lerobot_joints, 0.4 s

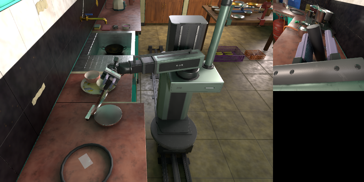R joints 77 52 52 102 -75 57, 344 -495 270, 98 -3 20, -13 -86 50, 27. Torso joints 538. Base. Camera 1083 -351 840, -76 0 -65, 0 100 0
{"j1.pos": 76.8, "j2.pos": 51.6, "j3.pos": 51.7, "j4.pos": 102.0, "j5.pos": -75.4, "j6.pos": 56.5, "grip.pos": 29, "t1.pos": 537.9, "forward.pos": 0.0, "left.pos": 0.0, "turn_left.pos": 0.0}

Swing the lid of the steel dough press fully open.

{"j1.pos": 76.8, "j2.pos": 58.0, "j3.pos": 58.0, "j4.pos": 115.1, "j5.pos": -57.9, "j6.pos": 62.2, "grip.pos": 29, "t1.pos": 537.9, "forward.pos": 0.0, "left.pos": 0.0, "turn_left.pos": 0.0}
